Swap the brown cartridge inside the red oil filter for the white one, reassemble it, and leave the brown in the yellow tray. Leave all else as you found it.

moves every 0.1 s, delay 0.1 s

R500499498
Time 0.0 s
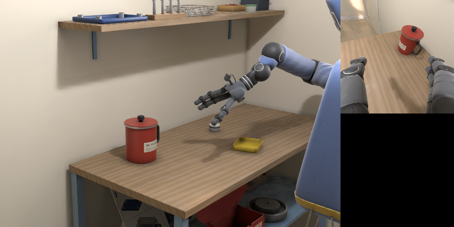C516 R537624696421559485473488596152t500408677i515590678m485590678e668599791

B498503500
B492510500
R500498497 B484520500
B476530500
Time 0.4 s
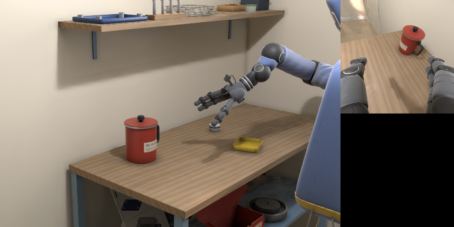C516 R537624693421559485473489596152t500408677i515590678m485590678e668599788

B469538500
B464544500
B462548500
B460550500
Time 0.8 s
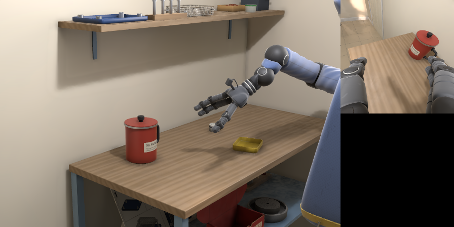C516 R535624667421559485473488596152t500408677i515590678m485590678e666599762

B460550501
B462547501
B467541500
B472535500
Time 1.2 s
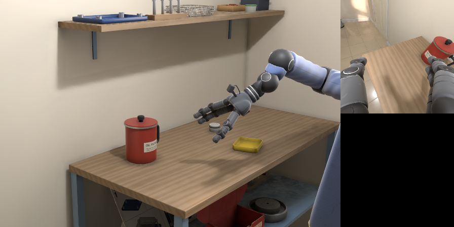C516 R534624644421559485473488596152t500408677i515590678m485590678e665599742

B479526500
B488516500
hold
hold
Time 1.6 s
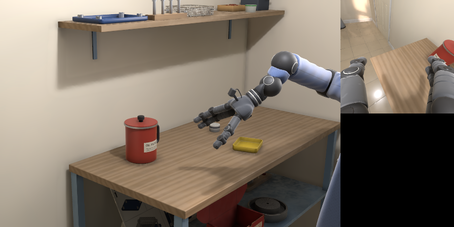C516 R533624632421559485473488596152t500408677i515590678m485590678e665600727

hold
hold
hold
hold
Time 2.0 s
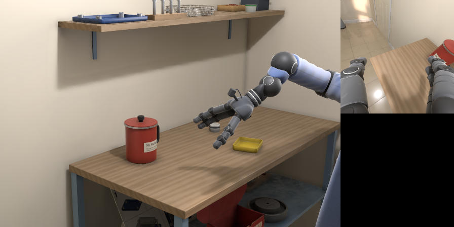C516 R533624632421559485473488596152t500408677i515590678m485590678e664600727

hold
hold
R492497506499507500500
R483496513498514499500
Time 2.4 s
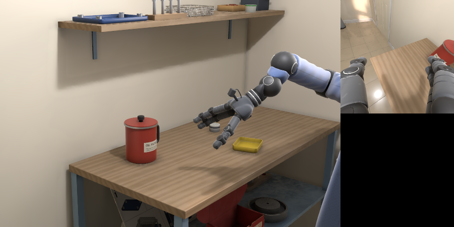C516 R533624633421559486474488596152t500408677i515590678m485590678e664599727

R478495516498517498500
R477495517498518498500e471469495
R478494517499519499500e472451494
R478494518499519499500e473440491
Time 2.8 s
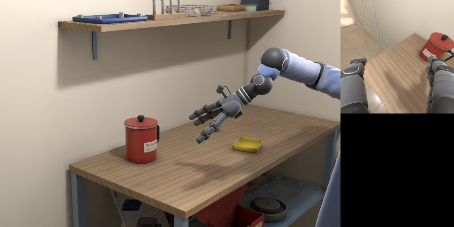C516 R523623641421561503498493600152t500408677i515590678m485590678e653591726

R478494518498519499500e472436486
R477494519498520498500e471435483
R477494519498519498500e470435477
R477494518499519498500e469436473
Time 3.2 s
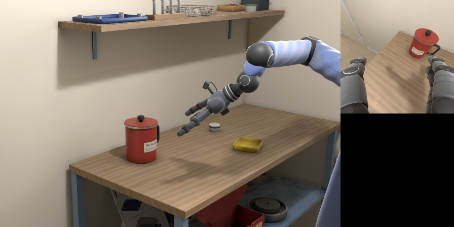C516 R514621650425563522526496597152t500408677i515590678m485590678e640565720

R478494518499519498500e470438469
R477494518498519498500e470440465
R477494519498519498500e471444462
R477494519498519498500e470448459
